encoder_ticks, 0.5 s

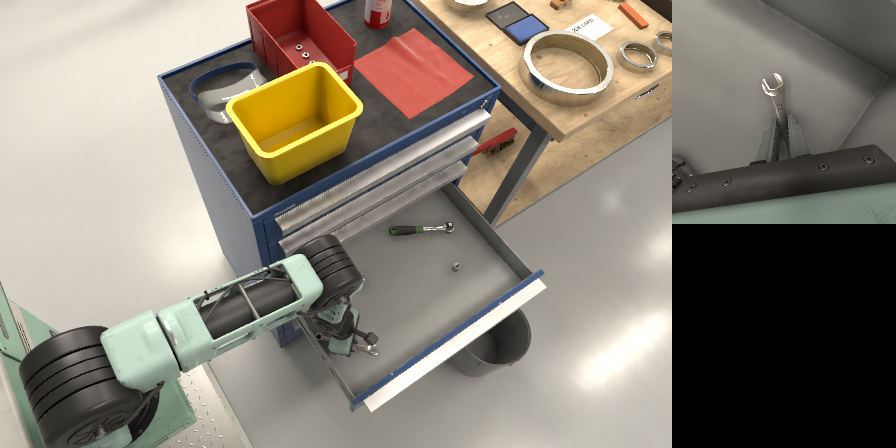R joints 1 98 5 81 -122 20 -12, 681 -141 527, 19 -22 -96, -74 -67 0, 13. Torso joints 751. Camera 403 -397 1853, 29 39 -88, 83 -55 3
2057,3168,2106,2964,658,2279,1907,13,751

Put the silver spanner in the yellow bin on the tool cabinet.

2056,3087,2104,3042,670,2276,1903,0,751
